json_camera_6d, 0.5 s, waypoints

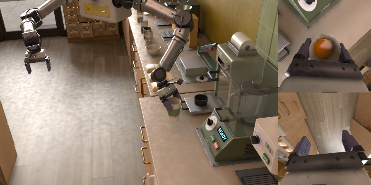R -535 -124 1687, 10 88 47, -99 14 -5, 94. L 183 62 1644, 48 88 3, -69 40 -61, 72. Base. Camera 1084, -4 -85 -52
{"right": {"position": [-0.535, -0.124, 1.687], "rotation": [0.111, 0.463, -0.879, -0.989, 0.140, -0.051], "gripper": 0.094}, "left": {"position": [0.183, 0.062, 1.644], "rotation": [0.547, -0.268, -0.793, -0.687, 0.398, -0.608], "gripper": 0.072}, "base": [0.000, 0.000, 0.000]}

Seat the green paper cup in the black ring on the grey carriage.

{"right": {"position": [-0.535, -0.124, 1.687], "rotation": [0.111, 0.463, -0.879, -0.989, 0.140, -0.051], "gripper": 0.094}, "left": {"position": [0.187, 0.057, 1.646], "rotation": [0.548, -0.269, -0.792, -0.685, 0.400, -0.609], "gripper": 0.071}, "base": [0.000, 0.000, 0.000]}
